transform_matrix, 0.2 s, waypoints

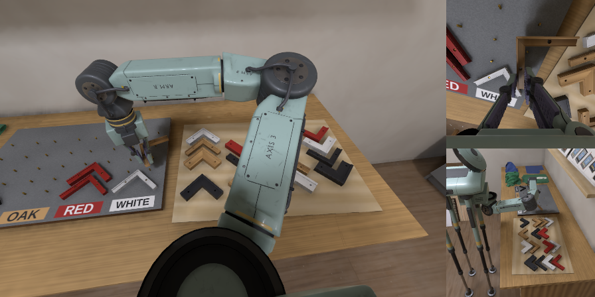R 595 184 90, -1 -1 -100, 32 -95 0, 13. Base. Head -8 50. Camera 233 -11 524, 64 -9 -77, -14 -99 0
matrix: 0.949 0.316 -0.009 0.595 0.316 -0.949 -0.005 0.184 -0.011 0.002 -1.000 0.090; gripper: 0.013
base: 0.000 0.000 0.000
head: -0.141 0.872

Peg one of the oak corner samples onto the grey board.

matrix: 0.999 -0.042 -0.005 0.590 -0.042 -0.999 0.005 0.311 -0.006 -0.005 -1.000 0.091; gripper: 0.008
head: -0.139 0.871
